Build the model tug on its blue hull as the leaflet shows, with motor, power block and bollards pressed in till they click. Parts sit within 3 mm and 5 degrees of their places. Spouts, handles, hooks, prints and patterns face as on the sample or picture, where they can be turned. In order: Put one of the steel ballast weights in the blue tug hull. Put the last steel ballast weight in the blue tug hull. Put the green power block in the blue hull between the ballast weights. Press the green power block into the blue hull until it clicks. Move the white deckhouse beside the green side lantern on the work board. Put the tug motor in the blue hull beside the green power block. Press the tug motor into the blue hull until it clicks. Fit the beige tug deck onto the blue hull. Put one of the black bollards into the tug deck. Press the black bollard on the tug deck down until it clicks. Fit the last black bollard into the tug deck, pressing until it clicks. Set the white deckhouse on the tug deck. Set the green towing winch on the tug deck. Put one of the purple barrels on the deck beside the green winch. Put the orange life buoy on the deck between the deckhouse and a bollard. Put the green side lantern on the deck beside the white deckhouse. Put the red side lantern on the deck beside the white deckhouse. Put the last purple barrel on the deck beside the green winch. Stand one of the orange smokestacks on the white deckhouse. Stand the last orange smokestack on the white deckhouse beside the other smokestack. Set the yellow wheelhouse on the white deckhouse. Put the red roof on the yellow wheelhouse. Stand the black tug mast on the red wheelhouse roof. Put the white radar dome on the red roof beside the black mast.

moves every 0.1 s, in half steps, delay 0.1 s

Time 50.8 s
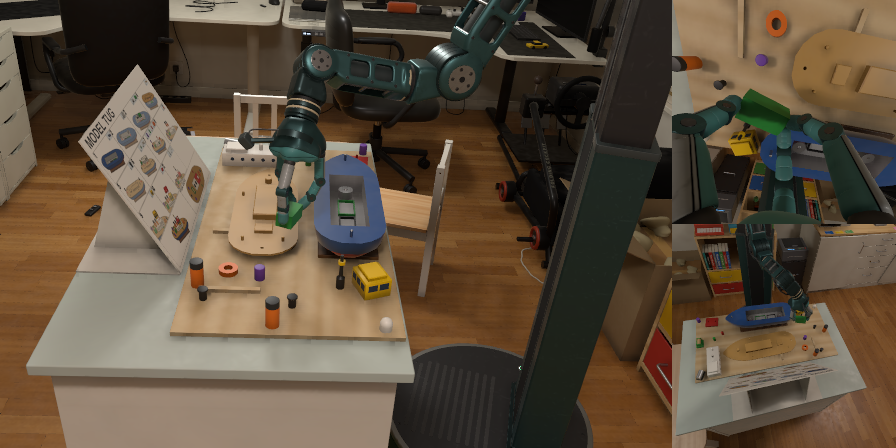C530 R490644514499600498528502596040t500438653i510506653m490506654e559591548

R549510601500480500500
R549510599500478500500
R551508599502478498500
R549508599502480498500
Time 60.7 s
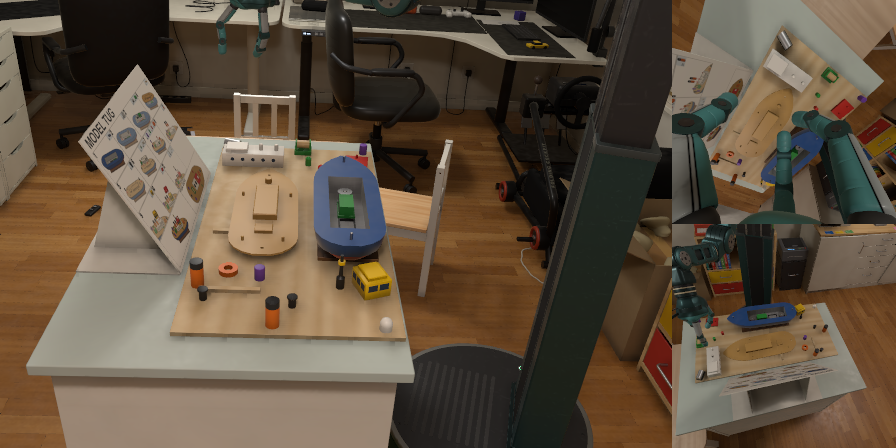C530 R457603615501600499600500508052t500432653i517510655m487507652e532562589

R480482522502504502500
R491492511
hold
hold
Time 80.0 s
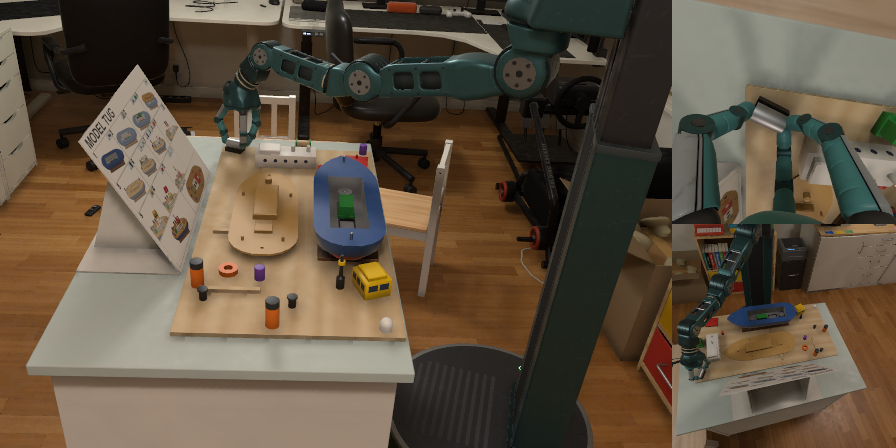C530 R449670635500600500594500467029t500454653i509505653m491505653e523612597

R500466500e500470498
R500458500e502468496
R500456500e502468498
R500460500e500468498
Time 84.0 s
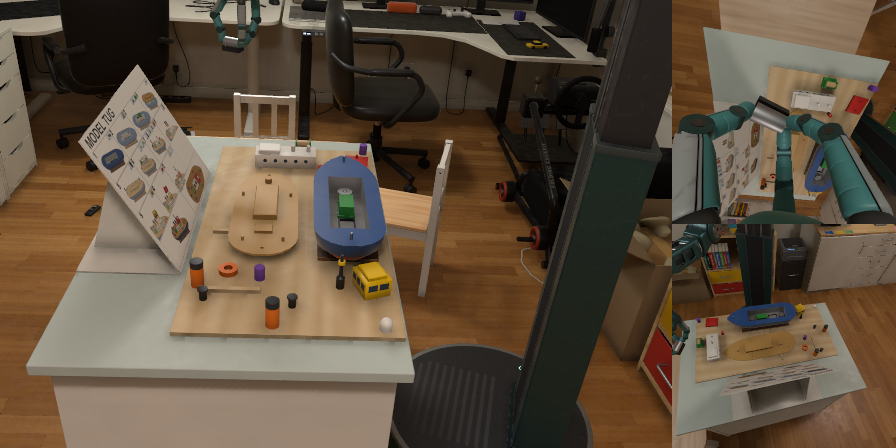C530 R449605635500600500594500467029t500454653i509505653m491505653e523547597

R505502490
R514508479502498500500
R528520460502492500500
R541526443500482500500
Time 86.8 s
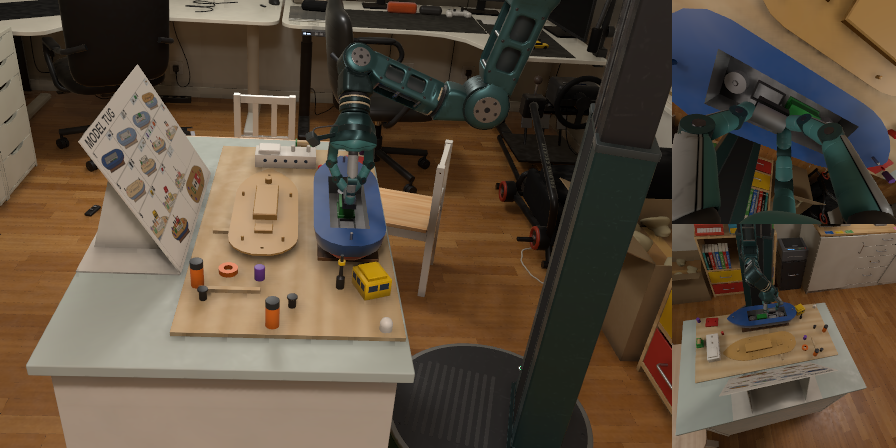C530 R514651544500600502498498600029t500454653i509505653m491505653e578608558

hold
R498504498
R498510498
R498522498
R498530498502498500500
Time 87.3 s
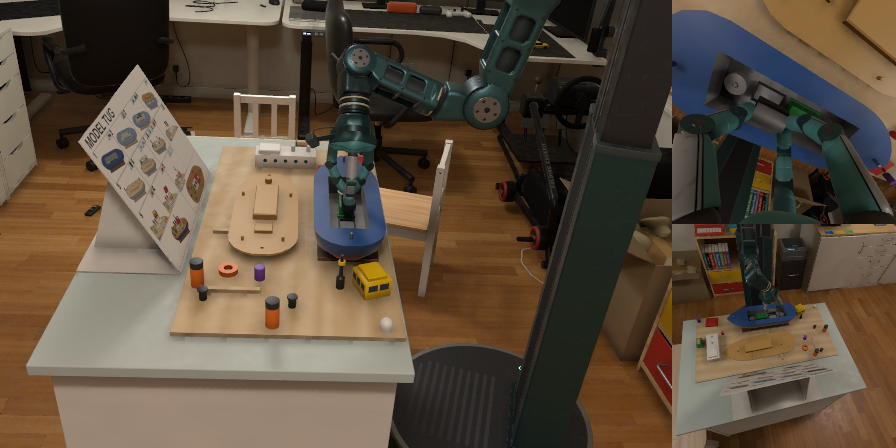C530 R514652543500600502498498600029t500454653i509505653m491505653e578608558

R498534498
R500530498
R500522500
R500512500
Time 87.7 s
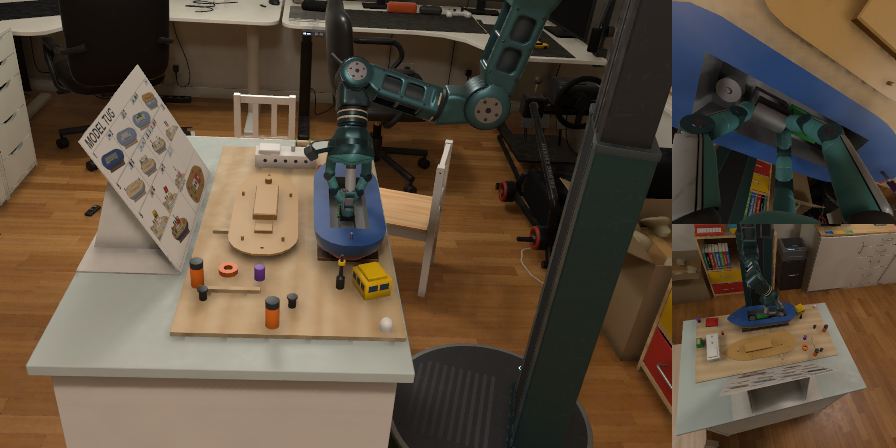C530 R513658543500600503497497600029t500454653i509505653m491505653e579608557

R500506500
hold
hold
hold
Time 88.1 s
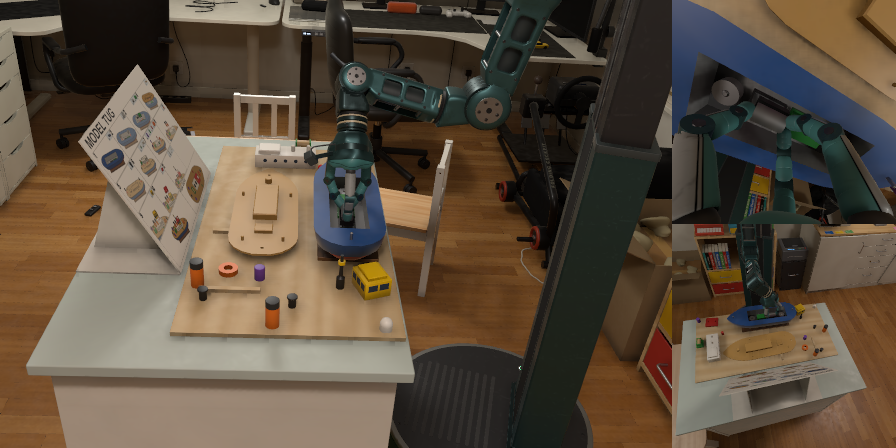C530 R513660543500600503498497600029t500454653i509505653m491505653e579608557

hold
R502500502
R502502502
R502504502500500498500
R500506500
R500510500
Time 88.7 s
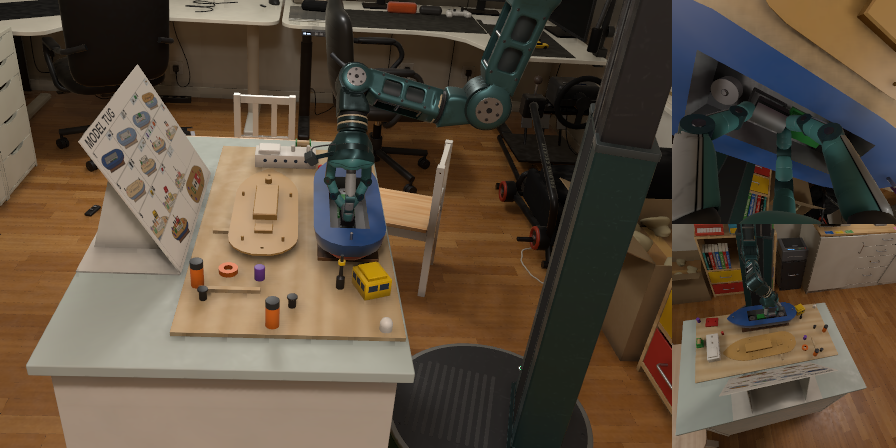C530 R514660543500600503498497600029t500454653i509505653m491505653e579608557

R502514500i496498498
R500500500
hold
hold
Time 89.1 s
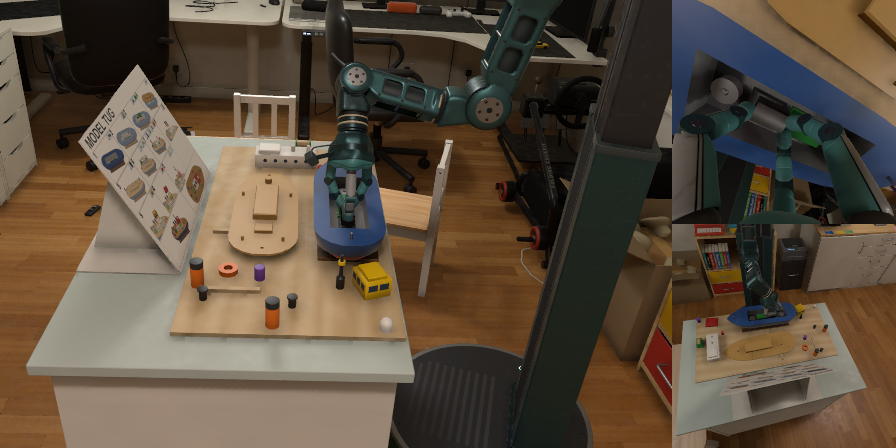C530 R514660543500600503498497600029t500454653i510506653m491505653e579608557

hold
hold
hold
R500498500
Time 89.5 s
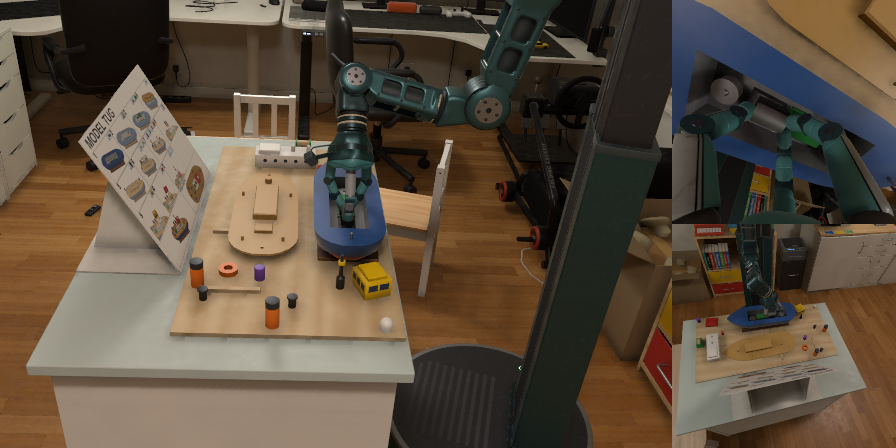C530 R514660543501600503498497600029t500454653i510506653m491505653e579608557

hold
R500498500
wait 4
R500500500
R502502502498500498500
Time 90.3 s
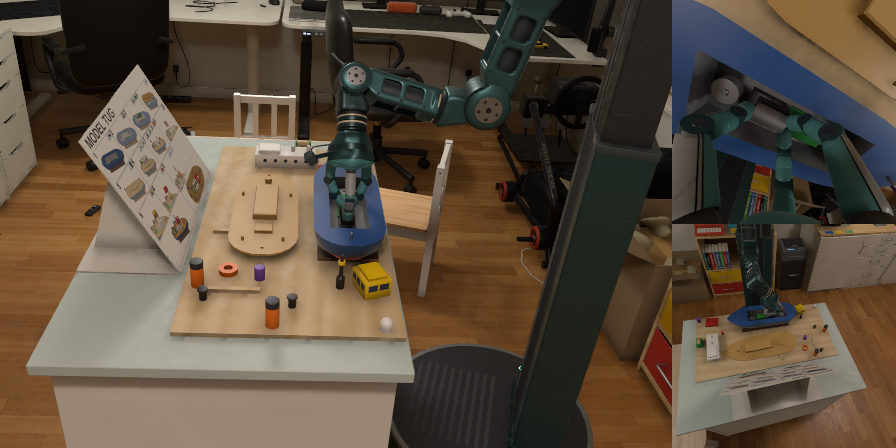C530 R514660543501600503498497600029t500454653i510506653m491505653e579608557

R504504502
R502506502
R502510500
R502514500
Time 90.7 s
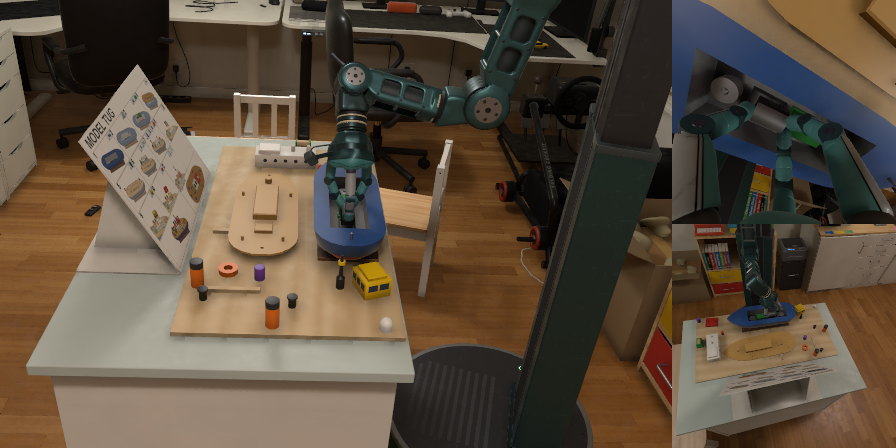C530 R514661543501600502497498600029t500454653i510506653m491505653e578608558

R500500500
hold
hold
hold
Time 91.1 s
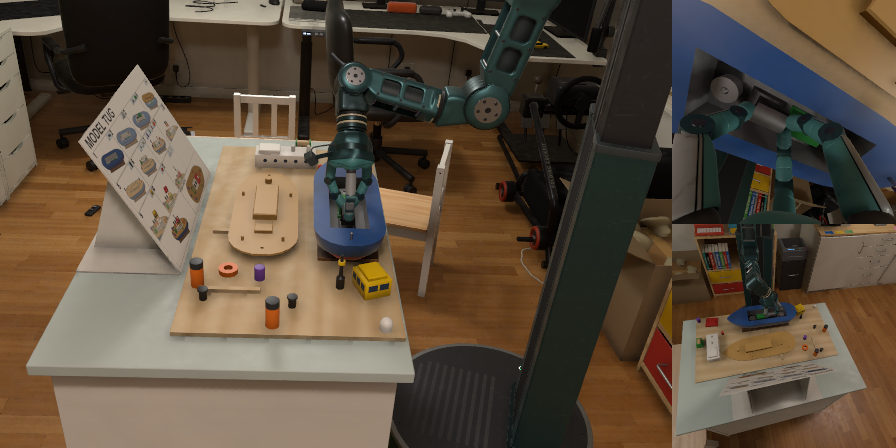C530 R514660543502600502497498600029t500454653i510506653m491505653e578608558

Rm504497498
hold
hold
R500498500
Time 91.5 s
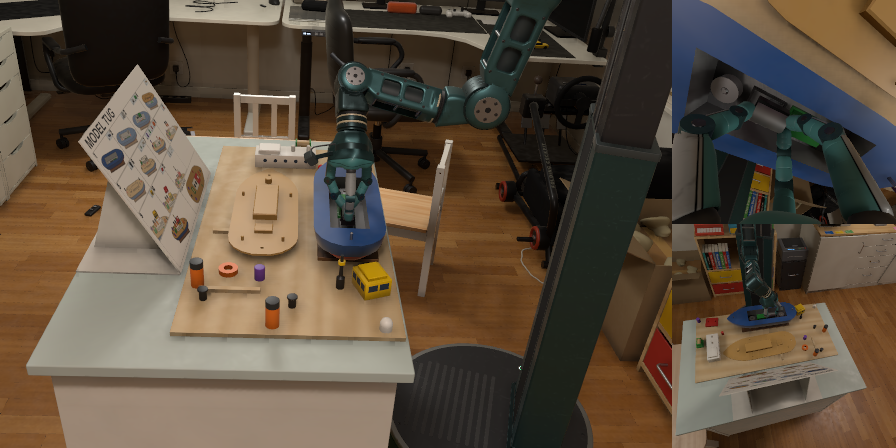C530 R514660543502600502498498600029t500454653i510506653m491505653e578608558

hold
R502498500
hold
R500498500
hold
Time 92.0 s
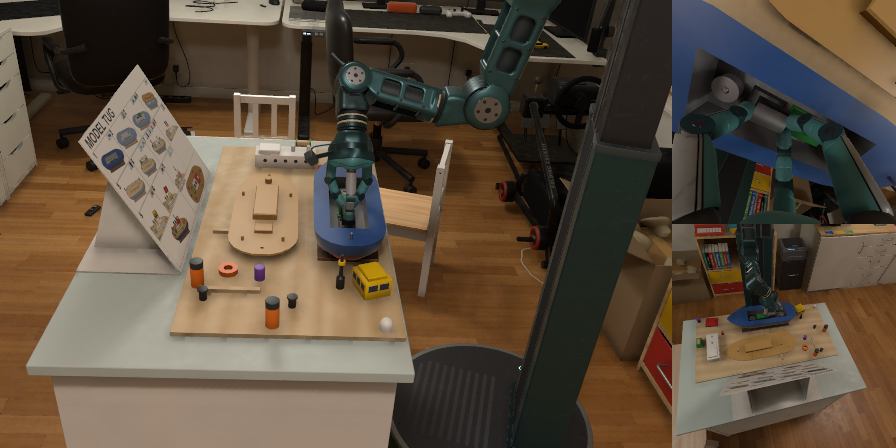C530 R514660543502600502497498600029t500454653i510506653m491505653e579608558

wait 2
R500500500
R502502498
R502506498
R502508498
R500512500
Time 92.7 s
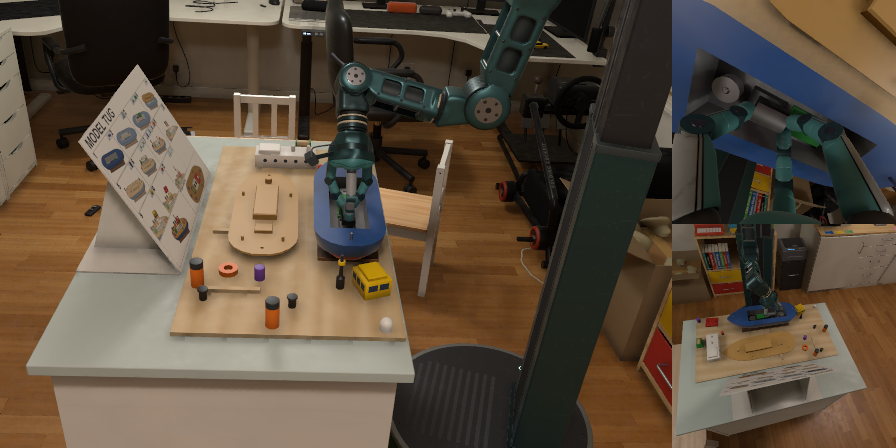C530 R514660543502600502498498600029t500454653i510506653m491505653e579608558

R500516500
R500500500
hold
hold
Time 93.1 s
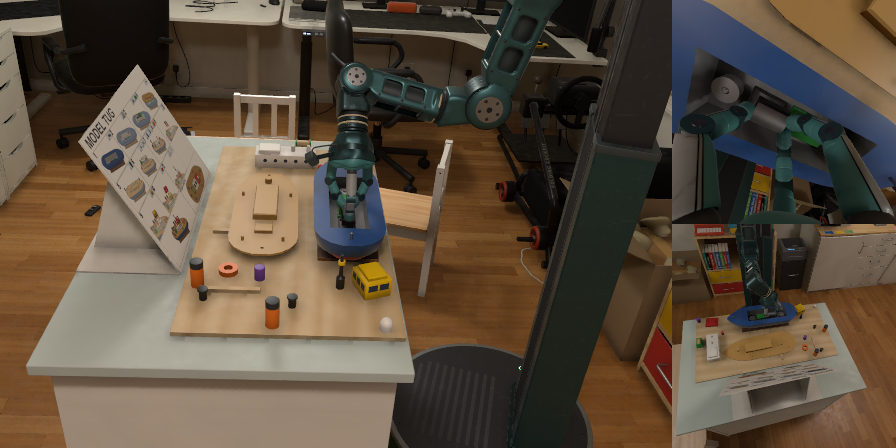C530 R514660543501600502498498600029t500454653i510506653m491505653e579608557

hold
Rm504498498
hold
hold
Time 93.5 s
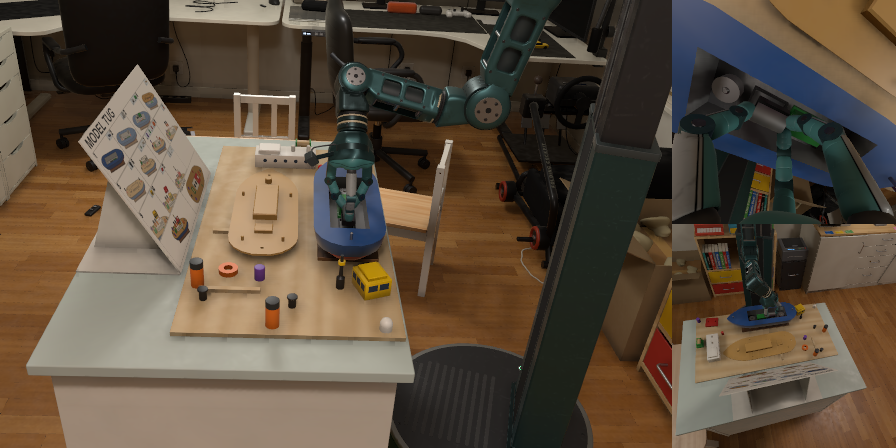C530 R514660543502600502497498600029t500454653i510506653m491505653e579608558

R500498500
hold
R500498500
R500498500
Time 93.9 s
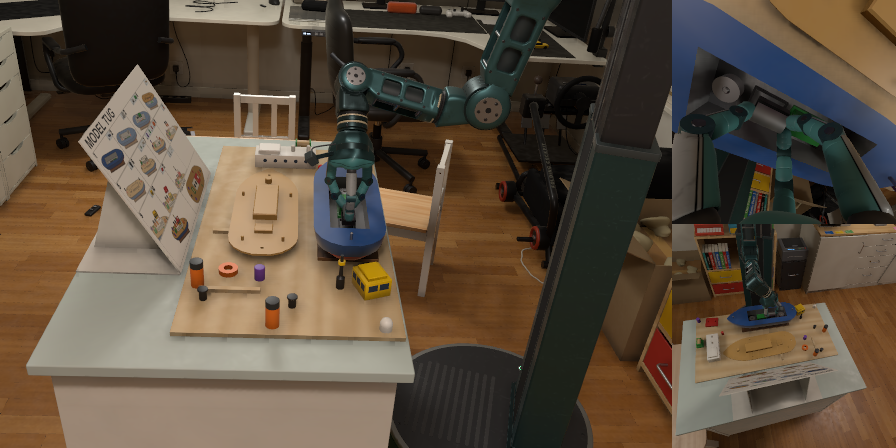C530 R514660543502600502497498600029t500454653i510506653m491505653e579608558

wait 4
R496502500
R494506501
R496508502
R498510502
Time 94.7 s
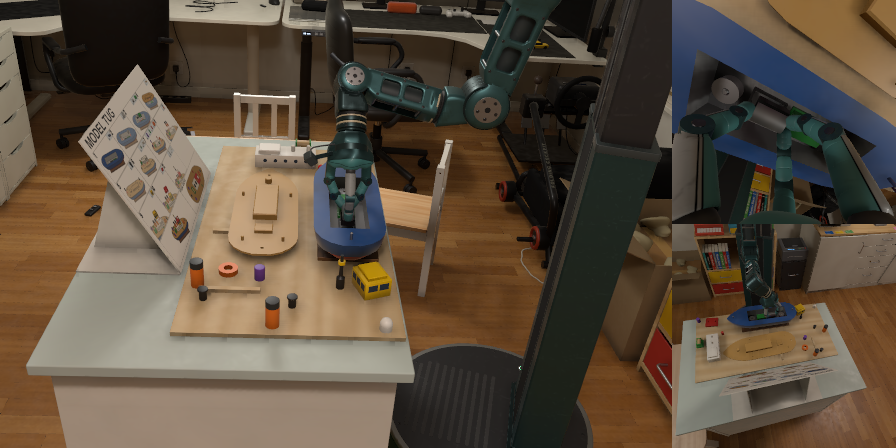C530 R514661543502600502498498600029t500454653i509505653m491505653e578608558

R498514502
R498500500
hold
hold
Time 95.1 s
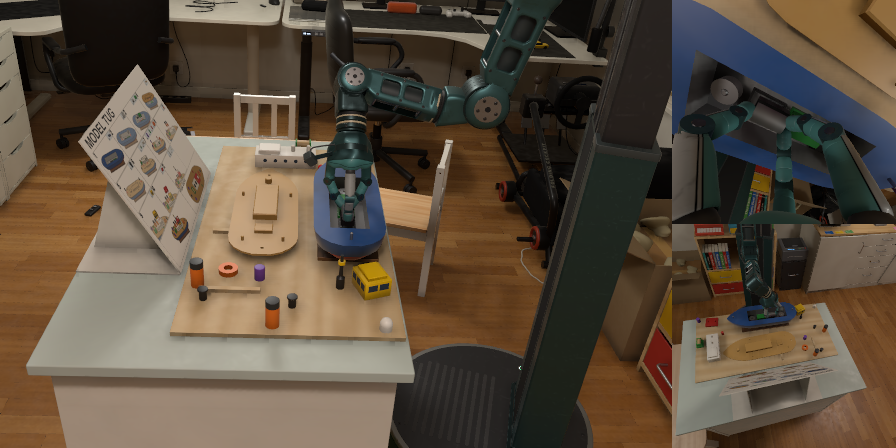C530 R514660543501600502498498600029t500454653i509505653m490506653e578608558

hold
Ri497498499
hold
R500500502
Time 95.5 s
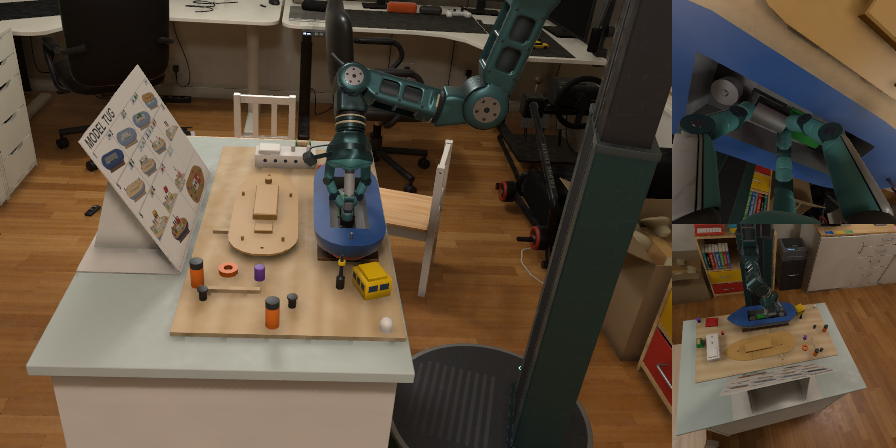C530 R513660543501600502498498600029t500454653i510505653m490505653e578608558

R500498502
hold
hold
hold
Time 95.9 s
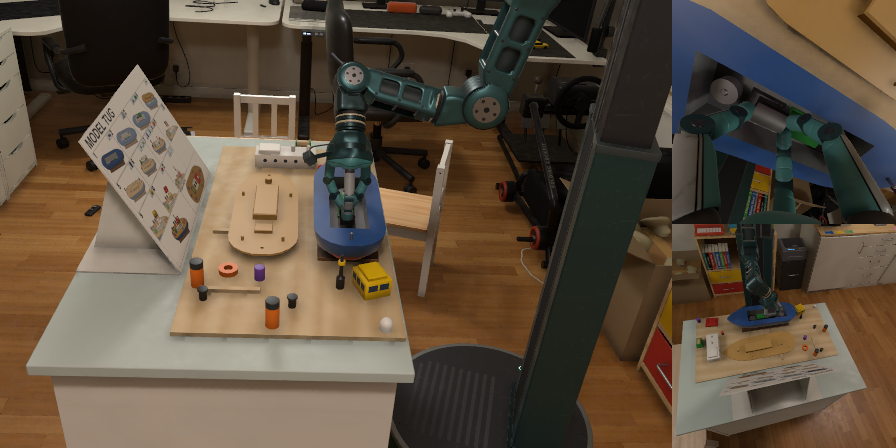C530 R513660543502600502497498600029t500454653i510506653m490506653e578608558

hold
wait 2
R500500498502500502500
R503500494
R505502490500500502500
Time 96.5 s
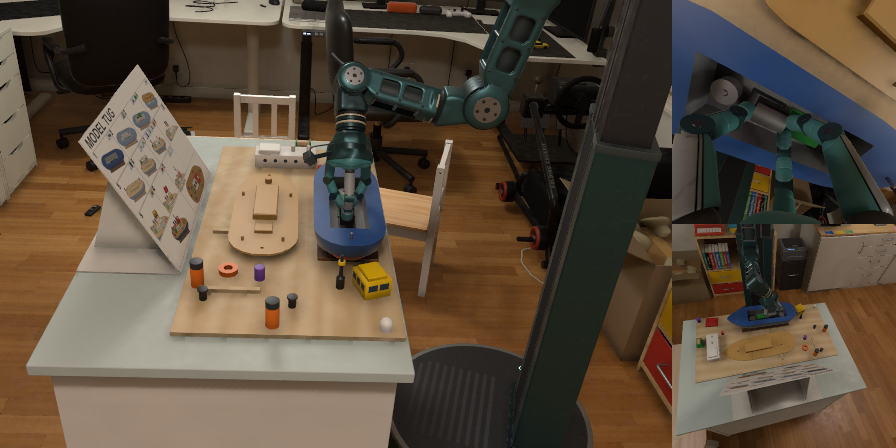C530 R513660543501600503498497600029t500454653i510506653m490506653e578608558

R505504492500500502500
R502508496
R500510500
R500510500
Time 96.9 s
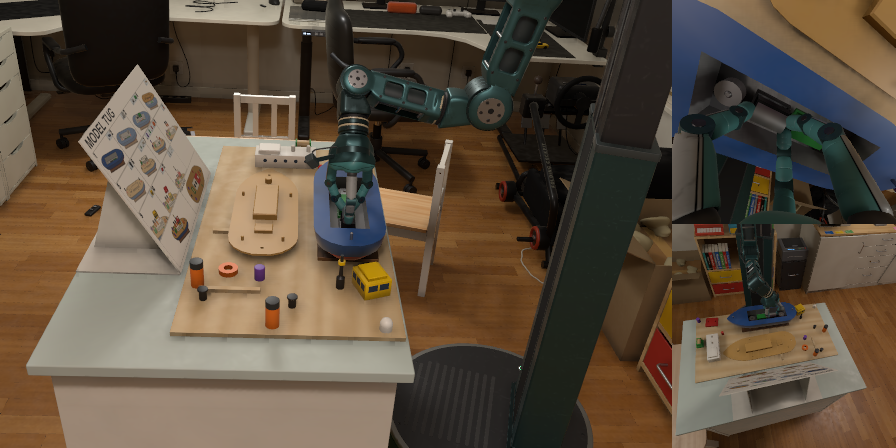C530 R514662542500600503498497600029t500454653i510506653m490506653e579608557

R500508502
R500508502
hold
hold
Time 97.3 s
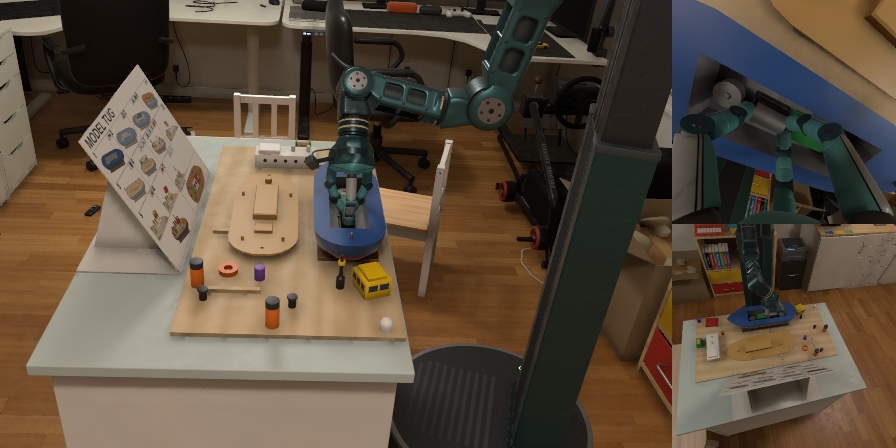C530 R514662542499600502497498600029t500454653i509505653m491505653e579608557

R500500502
R500494502
hold
R500496500
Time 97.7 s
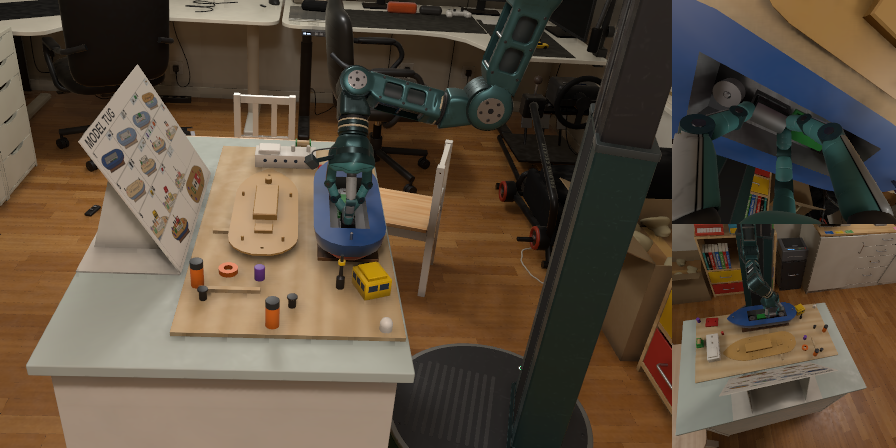C530 R514662542500600503497497600029t500454653i510506653m490505653e579608557

hold
hold
hold
R500500500
hold
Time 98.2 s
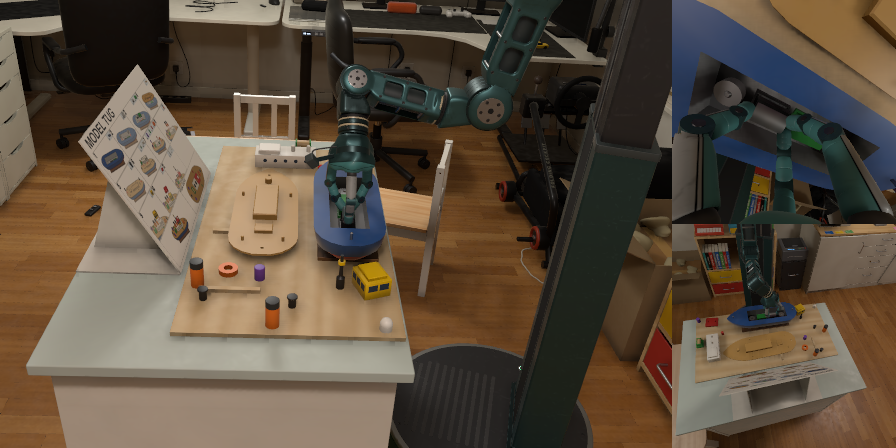C530 R514661542500600503498497600029t500454653i510506653m490505653e579608557

hold
R500500498
R501500494498500502500
R501502492
R500506496498500502500
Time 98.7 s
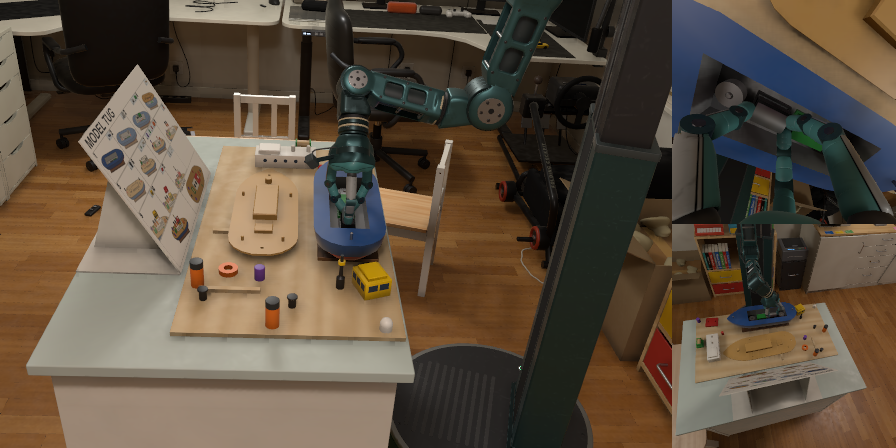C530 R514661541499600502498498600029t500454653i510506653m491505653e580608557

R500510498
R500510500
hold
R500500500
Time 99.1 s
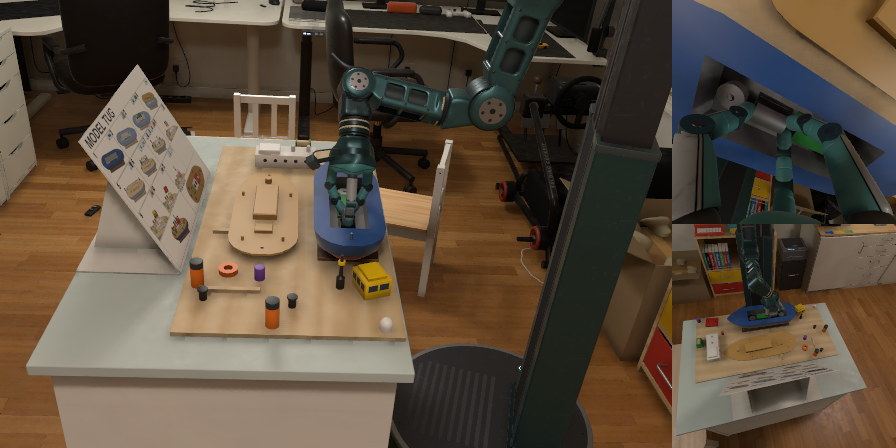C530 R514662541498600501497499600029t500454653i510506653m490506653e580608557

hold
hold
hold
hold
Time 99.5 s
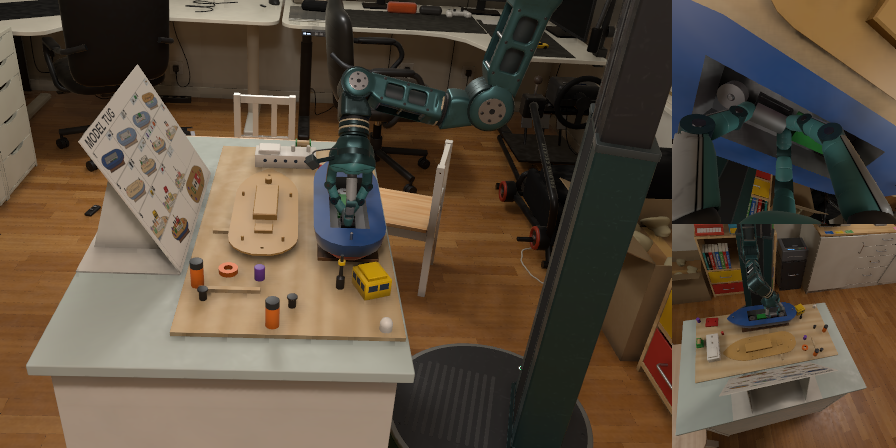C530 R514662541499600501498499600029t500454653i510506653m490506653e580608557

hold
R500500500
R500498500500500498500
R498496502499500492500
R496496502497502486500
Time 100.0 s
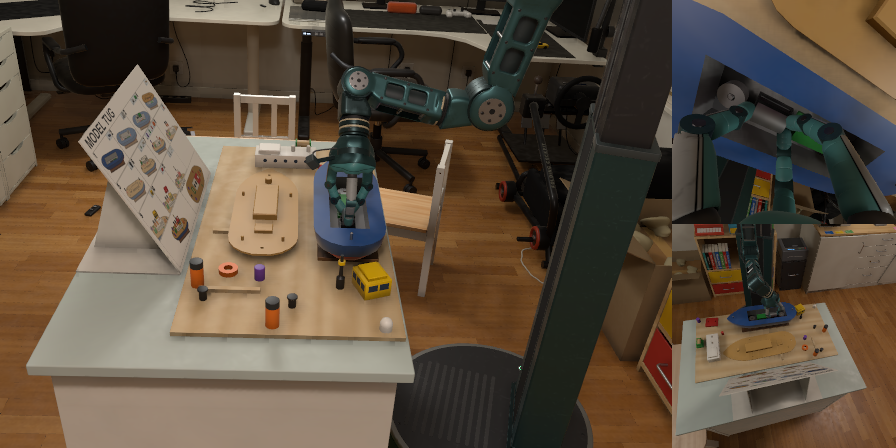C530 R514662541499600501498499600029t500454653i510506653m490506653e580608557

R496498502499502488500
hold
hold
hold
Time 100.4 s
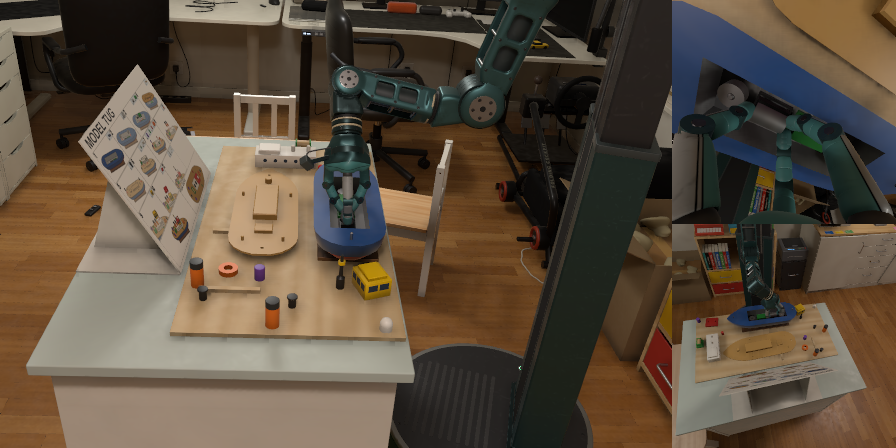C530 R513662541506600500499500600029t500454653i510506653m490506653e576608557

R502500500500500504500
R500500498503498512500
R500502496503498514500
R500506498
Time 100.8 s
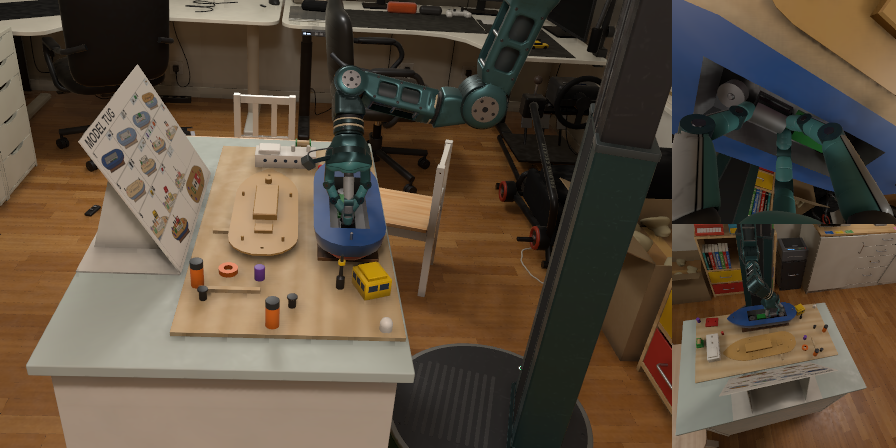C530 R514662541503600501498499600029t500454653i510506653m490506653e578608557

R500510500
hold
R498500500
R500500500
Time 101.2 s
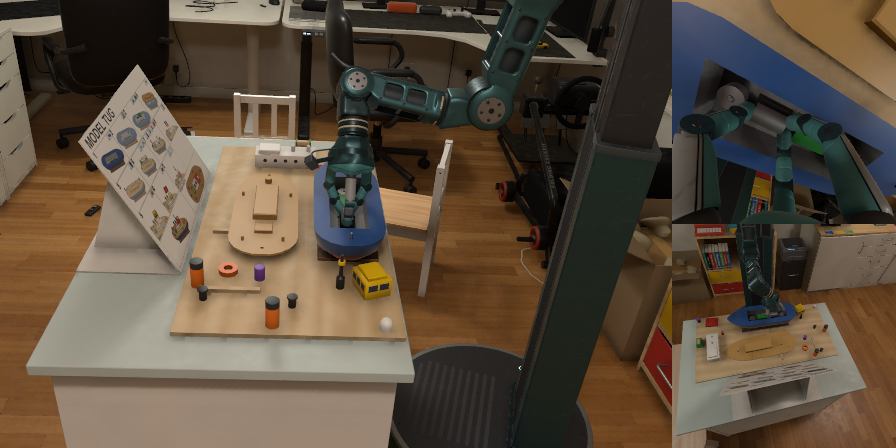C530 R513662541499600501498499600029t500454653i509505653m491505653e579608557

hold
hold
hold
hold
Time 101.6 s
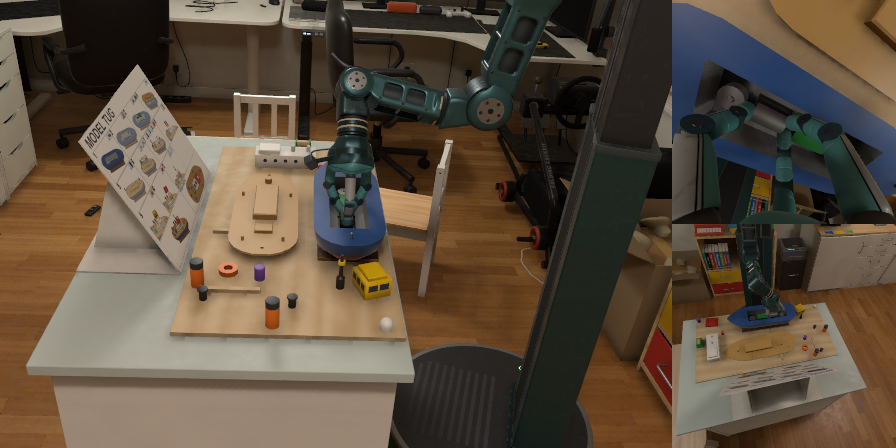C530 R513662541499600501498499600029t500454653i510506653m491505653e579608557

R500498500
R500496500
hold
hold
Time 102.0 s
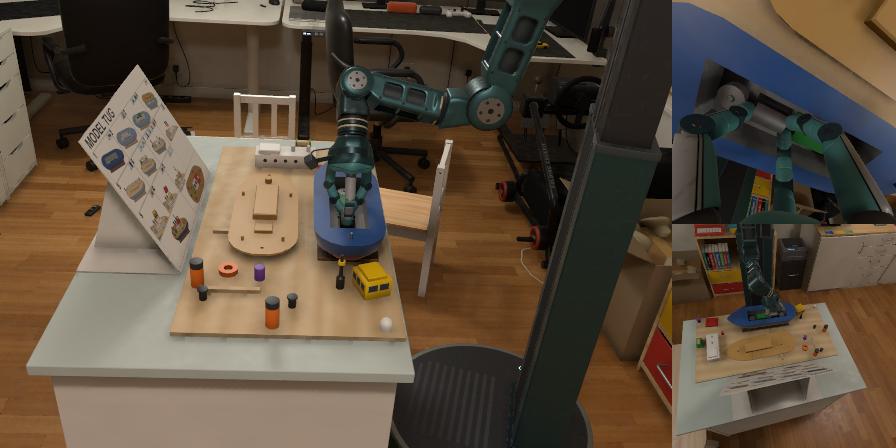C530 R513662541499600501498499600029t500454653i510506653m490505653e579608557

hold
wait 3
R502500502
R504502502500500498500
R504506502
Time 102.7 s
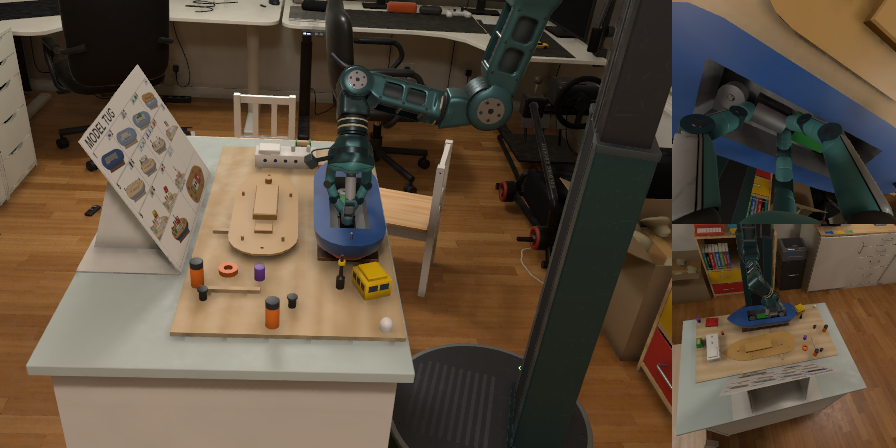C530 R514662541499600501498498600029t500454653i510506653m490505653e579608557

R502510502
R500510500
R500506500
hold
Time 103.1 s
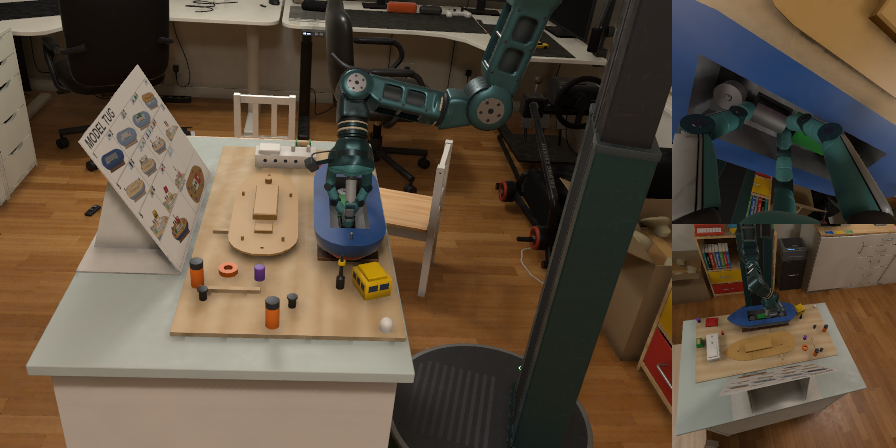C530 R514663541500600502498498600029t500454653i510506653m491505653e579608557

hold
Rt500492500i503501500m497501500
Rt500489500i503502500m497502500
Rt500488500
Rt500494499i504502500m496502500
